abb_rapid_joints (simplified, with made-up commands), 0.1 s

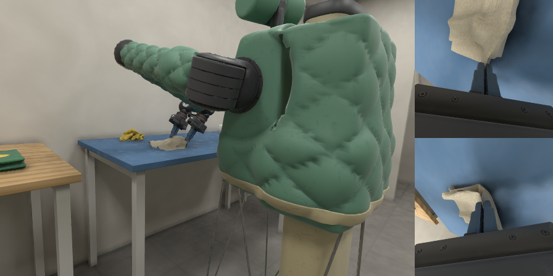R joints 89 47 -96 101 115 -62 -135, 779 -131 847, -10 54 -84, -3 -84 -54, 3. L joints 106 1 -113 103 -84 98 -84, 630 -128 849, 15 53 -83, 4 -84 -53, 2. Torso joints 548. Base. Camera -346 670 1040, 71 -69 -14, -69 -72 4
T_ROB_R: MoveAbsJ [89.4,47.4,-96.4,100.6,115.0,-62.1,-135.3], v10, fine, tool0;
T_ROB_R: g_MoveTo 2.9;
T_ROB_L: MoveAbsJ [106.4,1.3,-113.4,102.7,-83.9,97.8,-83.5], v10, fine, tool0;
T_ROB_L: g_MoveTo 2.4;
Set_torso [548.0];
Set_base [0.0,0.0,0.0];

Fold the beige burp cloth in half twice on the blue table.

T_ROB_R: MoveAbsJ [88.4,49.0,-96.5,100.4,117.3,-60.4,-138.6], v100, fine, tool0;
T_ROB_R: g_MoveTo 1.2;
T_ROB_L: MoveAbsJ [106.3,-1.5,-114.6,100.4,-82.7,98.9,-83.4], v150, fine, tool0;
T_ROB_L: g_MoveTo 5.4;
Set_torso [545.3];
